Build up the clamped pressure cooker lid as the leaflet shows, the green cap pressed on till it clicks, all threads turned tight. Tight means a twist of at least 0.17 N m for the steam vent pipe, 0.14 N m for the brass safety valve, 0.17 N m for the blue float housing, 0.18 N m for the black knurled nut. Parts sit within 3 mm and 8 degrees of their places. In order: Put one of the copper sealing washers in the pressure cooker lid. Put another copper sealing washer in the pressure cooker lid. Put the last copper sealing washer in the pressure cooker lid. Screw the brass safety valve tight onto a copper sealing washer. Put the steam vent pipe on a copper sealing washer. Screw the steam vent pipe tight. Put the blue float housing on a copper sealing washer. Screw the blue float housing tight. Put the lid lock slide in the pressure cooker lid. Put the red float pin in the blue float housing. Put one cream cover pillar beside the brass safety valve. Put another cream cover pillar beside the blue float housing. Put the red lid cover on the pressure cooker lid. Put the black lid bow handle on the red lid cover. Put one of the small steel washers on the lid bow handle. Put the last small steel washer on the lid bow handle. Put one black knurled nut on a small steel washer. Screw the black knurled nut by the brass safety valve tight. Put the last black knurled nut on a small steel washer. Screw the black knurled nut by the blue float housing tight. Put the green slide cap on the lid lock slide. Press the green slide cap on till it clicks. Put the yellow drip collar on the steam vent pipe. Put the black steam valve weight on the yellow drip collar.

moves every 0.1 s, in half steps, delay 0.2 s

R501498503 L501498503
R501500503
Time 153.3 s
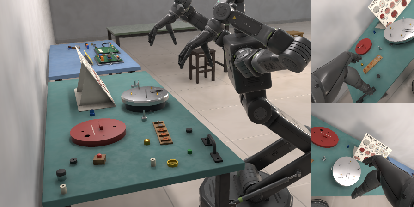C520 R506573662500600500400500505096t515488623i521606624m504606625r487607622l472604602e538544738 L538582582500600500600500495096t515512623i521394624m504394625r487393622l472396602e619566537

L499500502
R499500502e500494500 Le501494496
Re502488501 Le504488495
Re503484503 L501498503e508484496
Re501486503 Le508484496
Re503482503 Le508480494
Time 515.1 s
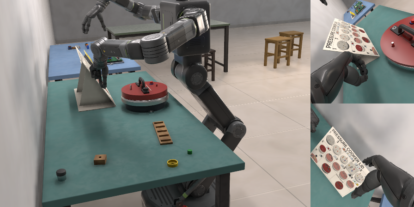C520 R412564737500600500419500441096t515488623i521606624m504606625r487607622l472604602e476547808 L435614637500600500532500405019t515472624i524437625m507438625r490457556l478458551e498560560

L567494602502542501500e453506542
L569496598502542501500e452508549
L573498594500542500500t501490497i499503499e452510553
L578498590501542498500e453508556
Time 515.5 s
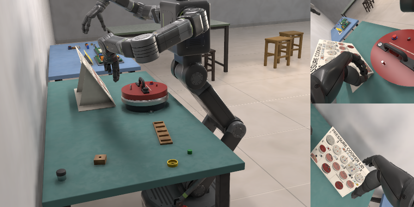C520 R412564737500600500419500441096t515488623i521606624m504606625r487607622l472604602e476547808 L447613659499600500503500400019t515472624i524437625m507438625r490457556l478458551e488561568

L580502582501540498500
L577504571500538500500
L566510553500530500500
L556512539502524501500
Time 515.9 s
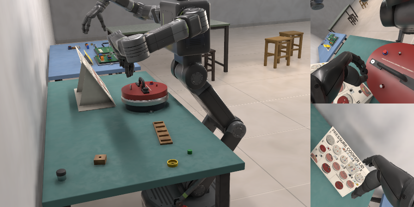C520 R412564737500600500419500441096t515488623i521606624m504606625r487607622l472604602e476547808 L463613676500600500475500403019t515471624i524437625m507438625r490457556l478458551e479563579

L532508520503514499500
hold
L501500498
hold
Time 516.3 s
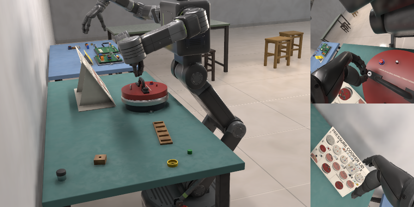C520 R412564737500600500419500441096t515488623i521606624m504606625r487607622l472604602e476547808 L472615683500600500461500408019t515471624i524437625m507438625r490457556l478458551e475566586

hold
hold
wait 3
L502510497
L503522495
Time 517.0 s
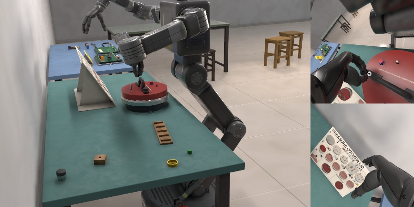C520 R412564737500600500419500441096t515488623i521606624m504606625r487607622l472604602e476547808 L472615683500600500461500408019t515471624i524437625m507438625r490457556l478458551e475566586

L502526497
L501520498
L501514498
L501510498t502490498m499506498
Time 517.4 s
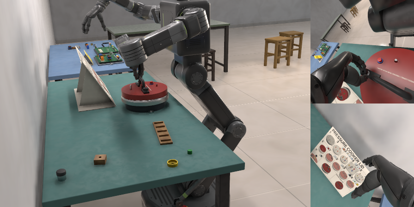C520 R412564737500600500419500441096t515488623i521606624m504606625r487607622l472604602e476547808 L472620683500600500461500408019t515471624i524437625m507438625r490457556l478458551e476568586

L501506498
L501506498
hold
hold
